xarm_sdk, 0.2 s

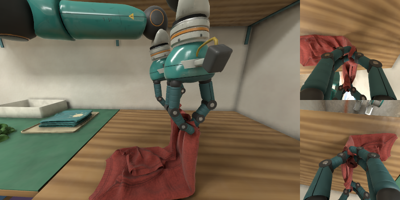R 402 6 188, 4 -11 -99, -39 92 -11, 0, tips 0 -7 145, 12 5 146, -12 6 146. L 524 56 189, 14 -23 -96, 37 -89 27, 0, tips 0 9 145, 12 -4 147, -12 -3 145. Base. Head 18 14. Camera 197 28 286, 92 29 -24, 30 -95 0
right.set_servo_cartesian([402.5, 5.9, 187.6, -173.6, -0.4, -157.2])
right.set_gripper_position(0)
right.move_thumb(0.0, -6.6, 144.8)
right.move_index(11.5, 5.1, 146.2)
right.move_middle(-11.5, 5.8, 145.9)
left.set_servo_cartesian([523.9, 55.6, 189.2, 164.5, -2.3, 23.4])
left.set_gripper_position(0)
left.move_thumb(0.0, 8.5, 144.8)
left.move_index(11.5, -4.4, 146.8)
left.move_middle(-11.5, -3.4, 145.4)
base.move(0.0, 0.0, 0.0)
head.move(17.5, 14.2)

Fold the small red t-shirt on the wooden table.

right.set_servo_cartesian([395.9, 21.1, 189.3, -173.3, -0.1, -157.6])
right.move_thumb(0.0, 18.1, 129.1)
right.move_index(11.5, -15.6, 135.2)
right.move_middle(-11.5, -14.4, 135.5)
left.set_servo_cartesian([516.9, 71.2, 190.8, 163.7, -1.6, 22.8])
left.move_thumb(0.0, -17.1, 128.8)
left.move_index(11.5, 18.8, 134.5)
left.move_middle(-11.5, 15.3, 134.8)
base.move(0.1, 0.0, 0.0)
